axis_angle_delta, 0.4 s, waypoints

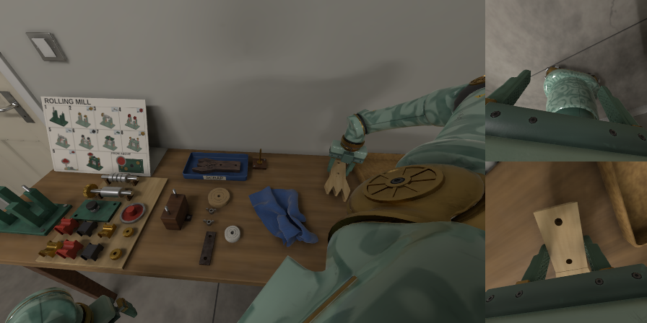R 216 -693 864, 0 -1 -100, -93 -38 0, 53. L 391 128 779, 0 0 -100, 0 -100 0, 110. Base. Head -46 42. Camera 127 -61 1373, 52 -53 -67, -72 -70 0

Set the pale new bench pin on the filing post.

right position: 6.4 12.1 5.5; rotation: 0.14 -0.01 0.99 4.4; gripper: 4.3
left position: 0.0 0.0 0.0
base: 0.0 0.0 0.0
